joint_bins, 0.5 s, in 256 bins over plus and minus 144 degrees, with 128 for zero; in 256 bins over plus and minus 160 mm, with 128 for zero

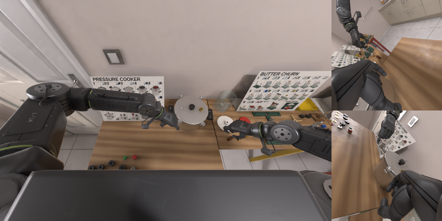R joints 61 102 -99 131 89 -24 -31, 307 -316 173, -1 0 -100, 65 76 0, 8, tips 15 25 91, 14 54 92, 5 36 62, -8 33 55, -18 33 50. L joints 74 33 -103 116 77 -41 -22, 350 -24 162, 7 -2 -100, 22 97 0, 46, tips 13 0 103, 13 -79 105, 5 -36 62, -8 -34 56, -18 -32 50. Torso joints 889. Base. Head 0 58. Camera 122 -2 694, 53 0 -85, 0 -100 0

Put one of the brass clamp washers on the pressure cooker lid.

128 128 128 128 128 128 128 25 128 128 128 128 128 128 128 128 128 128 128 128 128 128 128 125 143 120 138 126 131 115 101 128 121 120 128 134 121 128 128 128 128 128 128 128 128 128 128 128 128 128 128 128
